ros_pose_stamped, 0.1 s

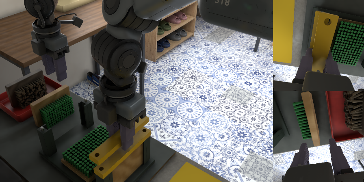R 333 -428 1039, 0 -1 -100, -2 -100 1, 42. L 412 -109 1042, 0 0 -100, 0 -100 0, 25. Base. Camera 726 191 1488, -62 -51 -60, -63 78 -1
right_pose: {position: {x: 0.3326, y: -0.4276, z: 1.0394}, orientation: {x: 1.000, y: -0.009, z: 0.000, w: 0.004}}
right_gripper: {position: 0.0422}
left_pose: {position: {x: 0.4118, y: -0.1095, z: 1.0416}, orientation: {x: 1.000, y: 0.001, z: -0.001, w: 0.001}}
left_gripper: {position: 0.0248}
base: {forward: 0.0000, left: 0.0000, turn_left: 0.000}

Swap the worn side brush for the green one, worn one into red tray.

right_pose: {position: {x: 0.3312, y: -0.4200, z: 1.0394}, orientation: {x: 1.000, y: -0.009, z: 0.000, w: 0.002}}
left_pose: {position: {x: 0.4117, y: -0.1097, z: 1.0418}, orientation: {x: 1.000, y: 0.001, z: 0.000, w: 0.002}}
left_gripper: {position: 0.0000}
base: {forward: 0.0000, left: -0.0001, turn_left: 0.000}
